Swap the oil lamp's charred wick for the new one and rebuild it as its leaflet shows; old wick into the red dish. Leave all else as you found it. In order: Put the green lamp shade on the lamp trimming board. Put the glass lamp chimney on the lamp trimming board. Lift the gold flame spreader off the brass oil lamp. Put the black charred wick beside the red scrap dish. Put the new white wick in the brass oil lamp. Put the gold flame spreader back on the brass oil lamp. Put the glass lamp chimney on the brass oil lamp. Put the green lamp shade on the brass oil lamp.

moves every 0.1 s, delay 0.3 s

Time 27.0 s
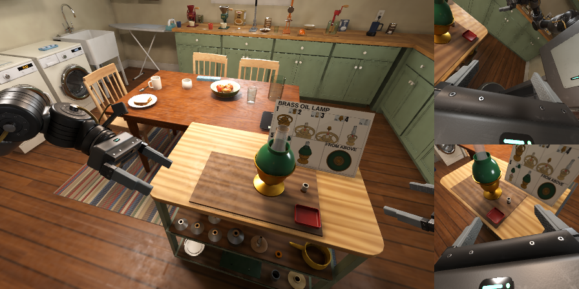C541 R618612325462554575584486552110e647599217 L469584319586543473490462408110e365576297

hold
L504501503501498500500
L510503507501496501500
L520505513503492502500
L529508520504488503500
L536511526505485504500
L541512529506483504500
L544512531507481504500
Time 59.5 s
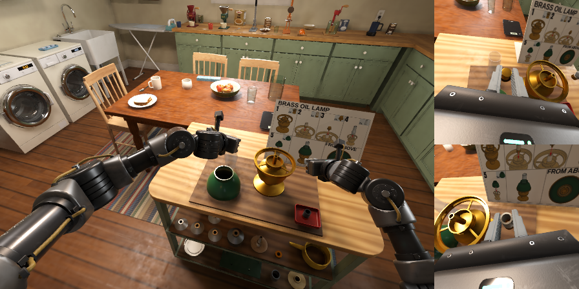C541 R585633384497557582600500504023e609627273 L514621396541553575588500452020e424594321

R451483512500493500500e474493527
R457493510500493500500e478496519
R466502508500494500500
R480510504
R492512501
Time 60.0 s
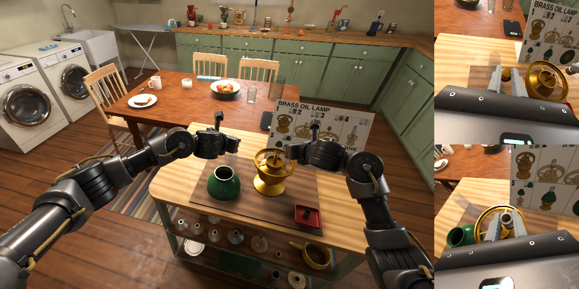C541 R561623389487557581599499516023e597624288 L514621396541553575588500452020e425594320

R499509499
hold
hold
hold
R499504500
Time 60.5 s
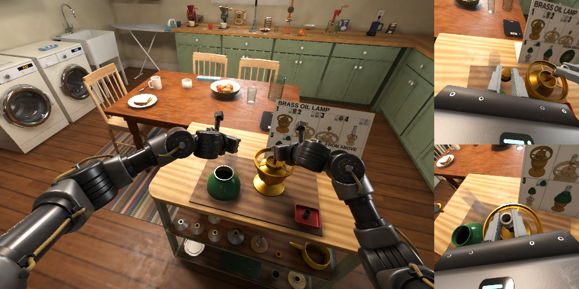C541 R556627391485557581598499519023e596624287 L514621396541553575588500452020e424594321

R499508500
R500512500
R501513500
R500516500
R500517500
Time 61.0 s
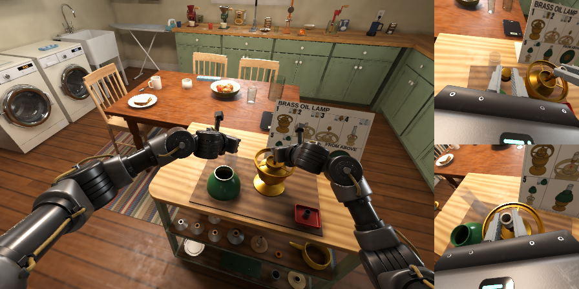C541 R556629391485557581598499519023e596625286 L514621396541553575588500452020e425594321

R499518500e501506491
R500515499e500506492
R500509499
hold
R500501500
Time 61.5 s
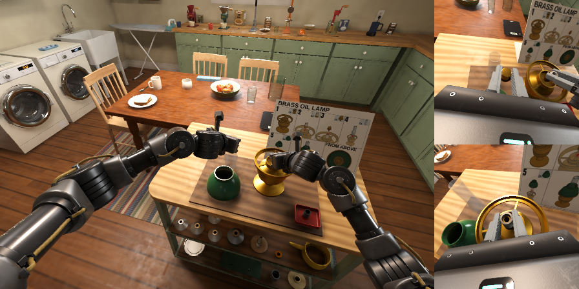C541 R556638391485557581598499519023e598627282 L514621396541553575588500452020e424594321

hold
hold
R500501500500500500527
hold
hold
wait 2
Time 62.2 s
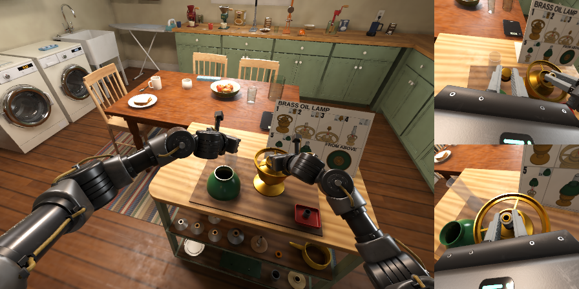C541 R556639391485557581598499519028e598628281 L514621396541553575588500452020e425594321

hold
R500496499
R500489498
R502479494
R505470489
R515470482500501500500 L504499499
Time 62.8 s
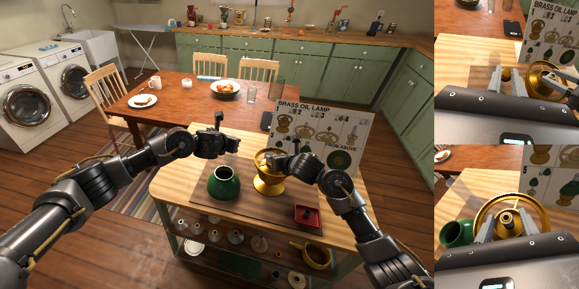C541 R556638390485557581598499519050e598627282 L514621396541553575588500452020e425594321

R528477474499502500500e508500495 L511499497500501500500
R538486468499503500500 L522500496500502500500
R543491465499503500500 L534500494500504500500
R544494465500503500500e547486477 L544500493500505500500
R544494465500504500500e563473472 L551500491500506500500
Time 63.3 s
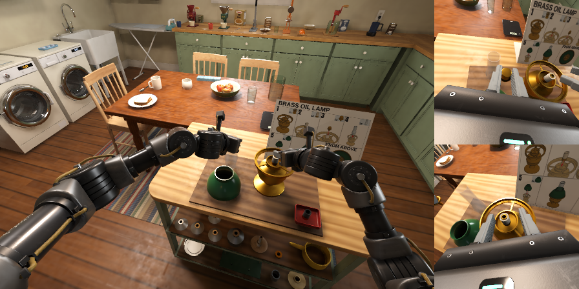C541 R562626383486557581598499517050e600626282 L516621396541553574588500452020e426594321

R540495466499503501500e565465469 L555500490500506500500
R535495470499502501500e550470470 L556500490500507500500
R527497476499502500500 L550502491500506500500
R519497483 L541507493500505500500
R511498491 L528513495500504500500
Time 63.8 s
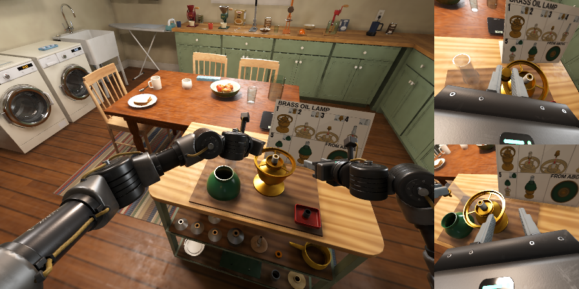C541 R585622364491557582599500511050e628615266 L542621392548553570582500443020e448591321

L514515498
L504513499
hold
hold
hold
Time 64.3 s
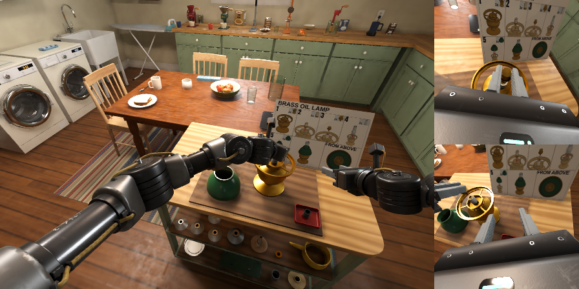C541 R592621358492557582600500509050e633612261 L557625389553553566578500437020e460590319

hold
L500503500
L499506500
L499509499
L499509500
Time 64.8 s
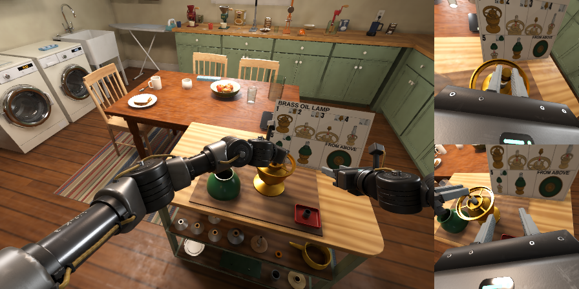C541 R592621358492557582600500509050e633612261 L558627389553553566578500437020e460590319

L500509500
L500508499
L500506499
hold
hold
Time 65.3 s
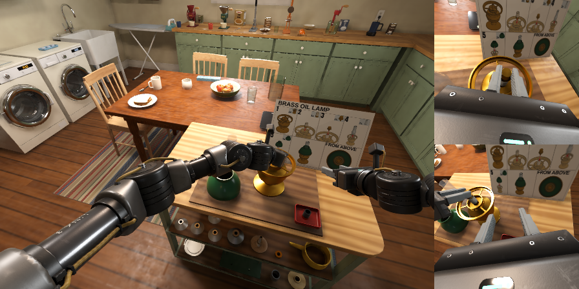C541 R592621358493557582600500509050e633612261 L558631389553553566578500437020e461592318

R500500500
hold
L500501500500500500526
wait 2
R500500500
L500500500
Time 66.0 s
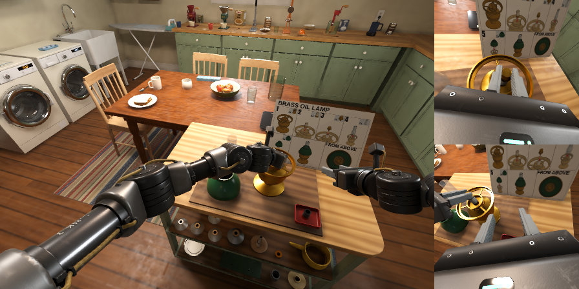C541 R592621358493557582600500509050e634612261 L558632389553553566578500438020e460593318

hold
L499496499
L498489498
L494480498500500500529
L487471499500499500500e485495506
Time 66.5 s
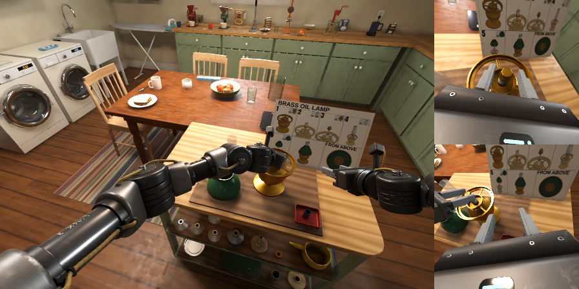C541 R592621358493557582600500509050e634612261 L558632389553553566578500437046e460593318

L476475505500497500500
L463492516500494500500
L453507524500492500500
L450513528500491500500
L450514528500492500500
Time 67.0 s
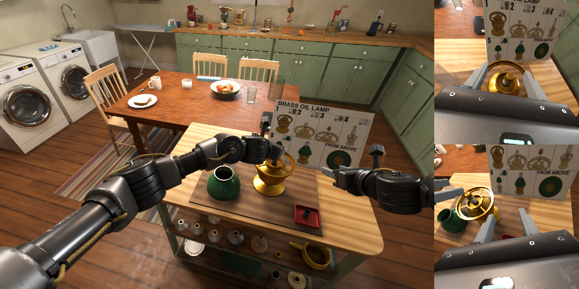C541 R592621358492557582600500509050e633612261 L548623391550553569581500441075e451591321

L451513527500492500500
L454512525500492500500
L460511522500493500500
L468509518500494500500
L477506513500496500500
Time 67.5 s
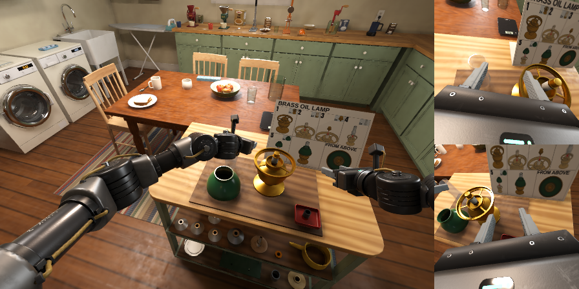C541 R592621358492557582600500509050e633612260 L525629404541553575588500452075e440593321

L487503507
L495501502500499500500
hold
hold
hold
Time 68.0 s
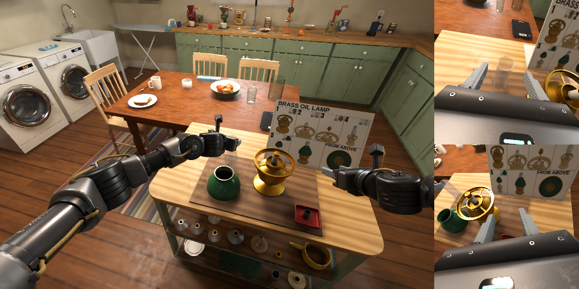C541 R592621358493557582600500509050e633612260 L513632411535553577591500459075e433594321

L502505504
L503511508
L505519511
L506524513
L507526515
L506525515
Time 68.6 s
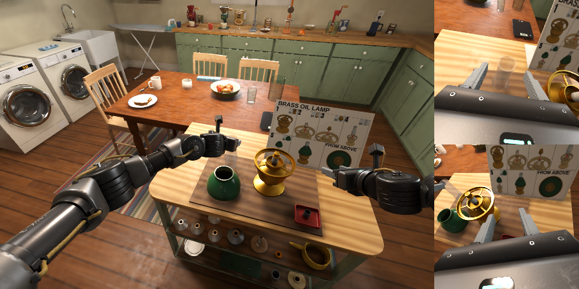C541 R592621358493557582600500509050e634612260 L514635413535553577591500459075e438594321

L505521512
L504514508
L502507504
hold
hold
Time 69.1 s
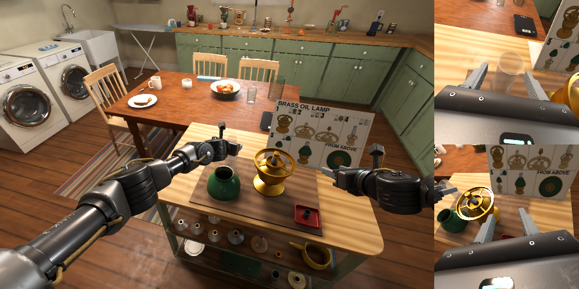C541 R592621358493557582600500509050e633612260 L516647419535553577591500459075e451594319

L500500499500500500469
L500500500
hold
L500499500
hold
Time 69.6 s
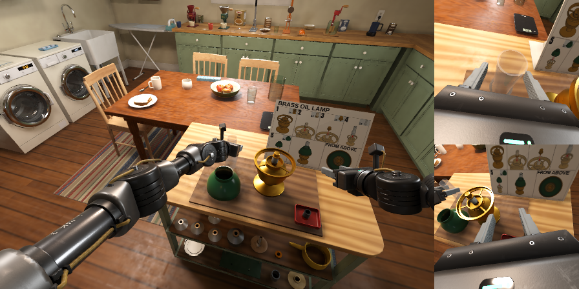C541 R592621358493557582600500509050e634612260 L517649420535553577591500459075e456594318

hold
hold
hold
L500492500500500500493
L500483500
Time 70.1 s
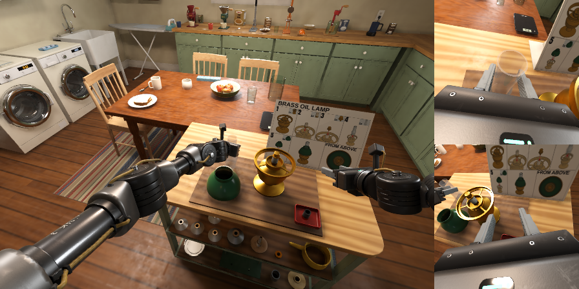C541 R592621358493557582600500509050e633612260 L517649421535553577591500459045e455594318

L500469499
L500460498500501500504
L501451498
L503445499e485481509
L506443497500501500500
L509444494500502500500
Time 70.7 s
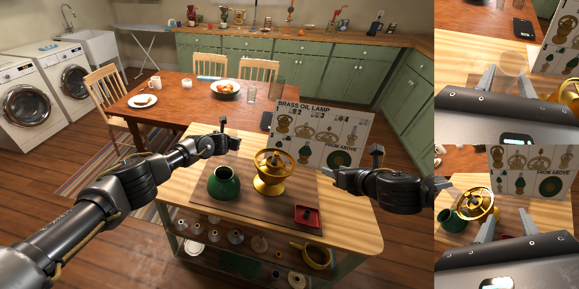C541 R592621358492557582600500509050e634612260 L517636420535553577591500459045e446588322

L517448488500504500500
L525453482500505500500
L534463475500506500500
L541471471500507500500
L545480468500507500500
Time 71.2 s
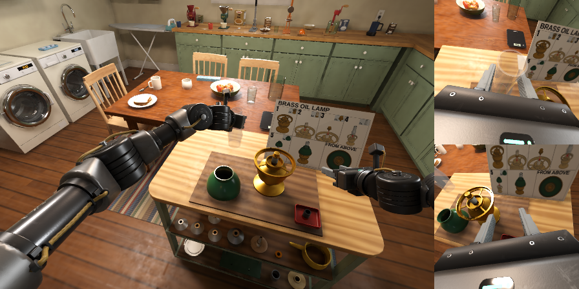C541 R592621358492557582600500509050e634612260 L523608416538553576589500455045e444577326

L546485468500507500500
L546488466500508500500
L544491468500508500500
L537503473500506499500
L527515480500505499500
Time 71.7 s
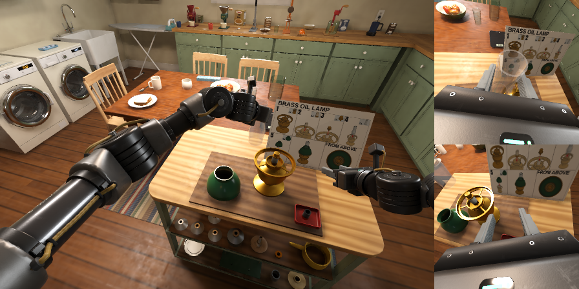C541 R592621358493557582600500509050e633612260 L544596401547553570583500445045e455573325

L514520489
L505517495
L500510499
hold
hold
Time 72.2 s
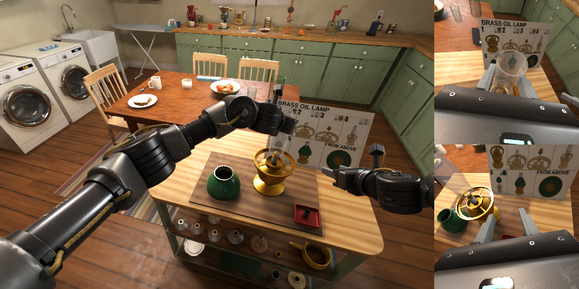C541 R592621358492557582600500509050e633612261 L558600391553553566578500438045e461575323

hold
L500500500
L500501500
L500507499
L500514499
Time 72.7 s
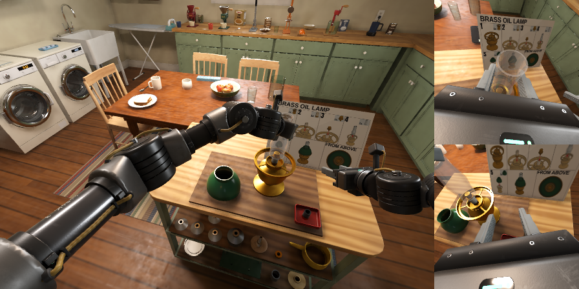C541 R592621358492557582600500509050e633612261 L559602391553553566578500437045e461577323

L499519499
L499519500
L499516500
L499513499e500510497
L499510499
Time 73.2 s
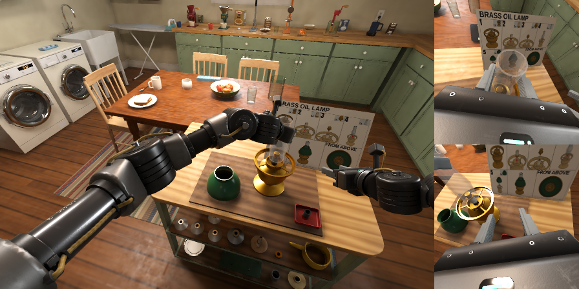C541 R592621358492557582600500509050e633612260 L559608390553553566578499438045e461580322

L500510499
hold
hold
L499501500
hold
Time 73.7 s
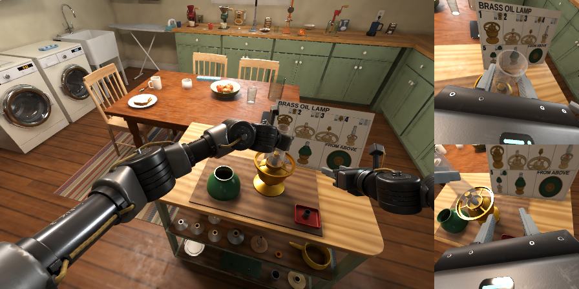C541 R592621358493557582600500509050e633612260 L559615390553553566578499438045e461584321

hold
L500501500500500501530
hold
hold
hold
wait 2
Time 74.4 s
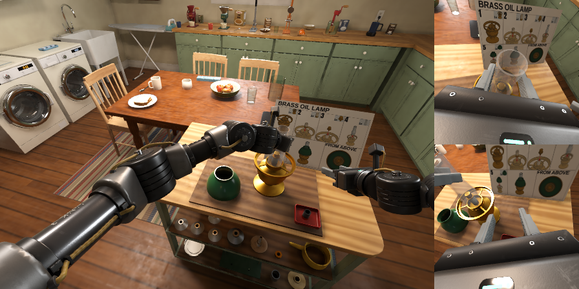C541 R592621358493557582600500509050e633612260 L559615390553553566578500437062e461584321

L498497497
L494492493
L488484487
L482476480
L473476476500499499535
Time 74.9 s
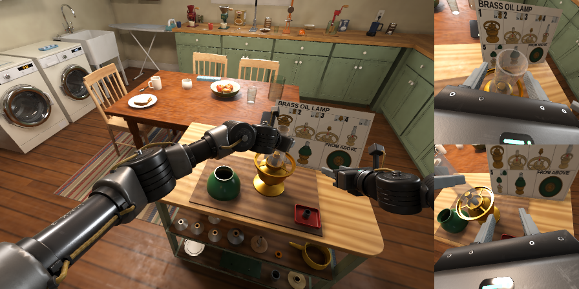C541 R592621358492557582600500509050e633612260 L559615390553553566578500437075e461584321

L462485476500498500500
L453501481500497500500
L449516488500496500500e458525494
L447527494499495500500
L448531495499495500500
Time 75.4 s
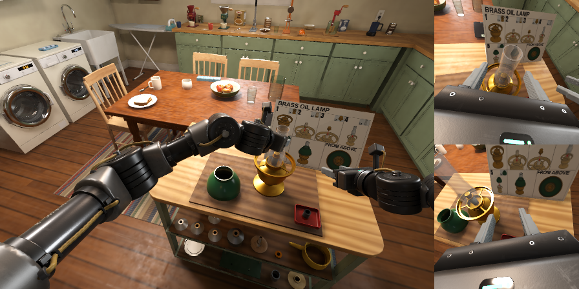C541 R592621358492557582600500509050e633612260 L545606379552553567579500439089e443588323

L451533496500495500500
L453537497500495501500
L458541499500496501500
L464545502500497500500
L472546504
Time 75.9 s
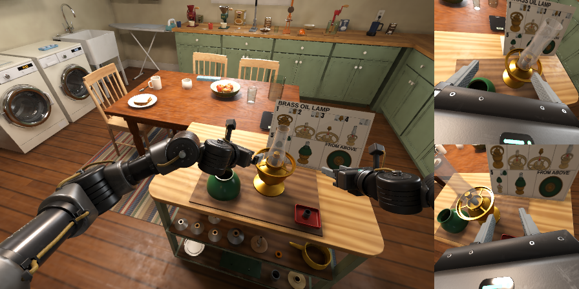C541 R592621358492557582600500509050e634612260 L519620376546553571584500446110e420600317

L479544505500499500500
L487536505
L492527504
L496516503
hold
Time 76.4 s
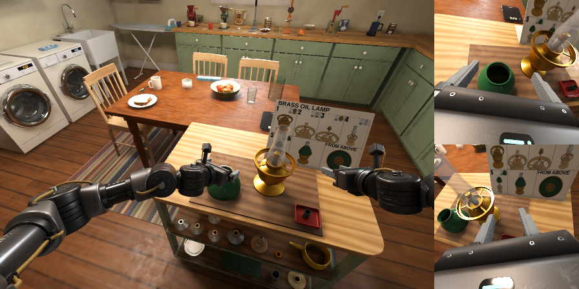C541 R592621358493557582600500509050e634612260 L504642377543553573586500449110e408606310

hold
hold
hold
hold
L503505504
L506512510
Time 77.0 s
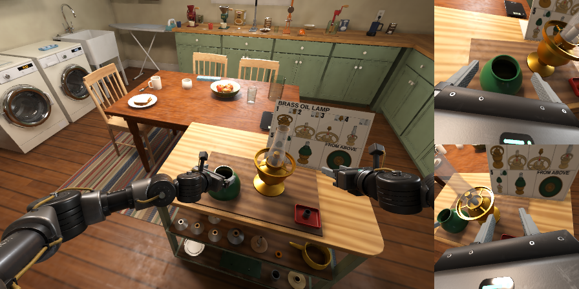C541 R592621358493557582600500509050e634612261 L502648378543553573586500449110e407607309

L509519515
L510521518
L509519516
L506514511
L503508505500499500500
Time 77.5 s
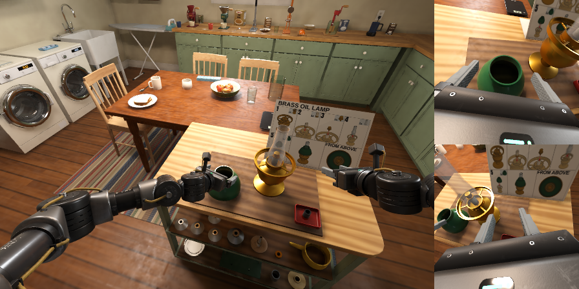C541 R592621358493557582600500509050e634612261 L506654384543553573586500449110e414609310

hold
hold
L499499500500500500468
hold
hold
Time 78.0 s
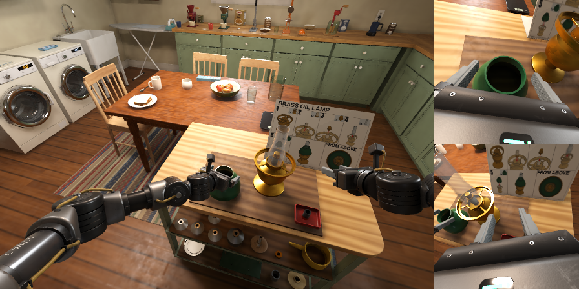C541 R592621358493557582600500509050e634612261 L508658387543553573586500450110e418610310

L500500500
hold
hold
hold
hold
